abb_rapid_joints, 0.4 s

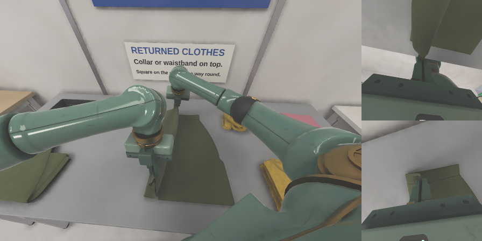R joints 67 31 -52 64 74 -98 86, 657 -321 113, 32 -13 -94, -54 -84 -7, 5. L joints 94 -1 -90 97 135 -116 103, 330 -64 194, -15 10 -98, -57 -82 0, 4. Torso joints 335. Base. Head -30 45. Camera 137 -41 574, 61 -35 -71, -50 -87 0
T_ROB_R: MoveAbsJ [67.0,31.1,-51.9,64.1,73.8,-98.2,86.4], vmax, fine, tool0;
T_ROB_R: g_MoveTo 4.5;
T_ROB_L: MoveAbsJ [94.1,-1.4,-90.2,97.2,135.1,-116.1,102.8], vmax, fine, tool0;
T_ROB_L: g_MoveTo 3.5;
Set_torso [335.4];
Set_base [0.0,0.0,0.0];
Set_head [-30.0,45.0];

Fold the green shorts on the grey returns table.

T_ROB_R: MoveAbsJ [69.5,25.8,-52.6,57.6,71.6,-96.7,85.4], vmax, fine, tool0;
T_ROB_R: g_MoveTo 0.0;
T_ROB_L: MoveAbsJ [94.2,-1.5,-90.2,97.1,135.1,-116.1,102.8], vmax, fine, tool0;
T_ROB_L: g_MoveTo 0.0;
Set_base [-16.1,-21.6,0.0];
